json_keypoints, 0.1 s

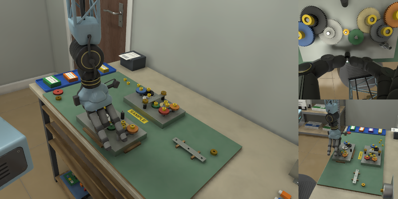R 491 51 67, 11 -2 -99, -27 -96 -1, 7, tips 0 -18 158, 30 123 159, 0 12 160, -30 120 161. Camera 47 -420 596, 72 44 -54, 57 -82 10
{"arm": {"points": [478.2, 53.5, 186.0, 494.8, 63.8, 66.9, 487.6, 38.0, 66.7], "thumb": [0.0, -17.6, 157.8], "index": [30.3, 122.9, 158.7], "middle": [0.0, 12.4, 159.9], "ring": [-30.3, 120.4, 160.9]}}

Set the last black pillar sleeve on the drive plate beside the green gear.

{"arm": {"points": [481.7, 68.2, 203.9, 498.4, 79.7, 84.7, 491.4, 50.4, 84.6], "thumb": [0.0, -19.6, 157.7], "index": [30.3, 121.9, 159.7], "middle": [0.0, 14.4, 159.9], "ring": [-30.3, 119.8, 161.5]}}
